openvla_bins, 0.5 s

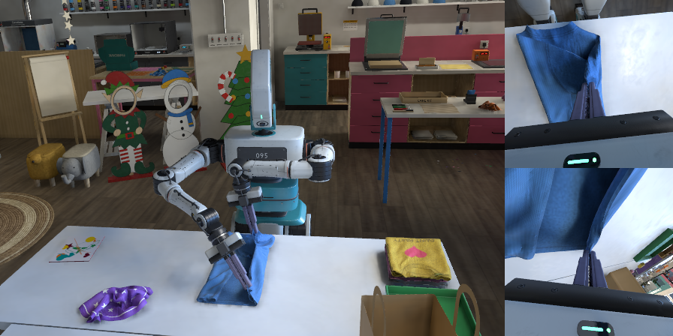R -18 387 1547, 52 83 -20, 84 -54 -7, 3. L 6 239 1805, 24 93 29, 96 -18 -23, 4. Base. Camera 1725, -4 -93 -35

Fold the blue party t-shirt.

112 138 134 131 126 108 12 97 152 143 126 133 114 13 128 128 128
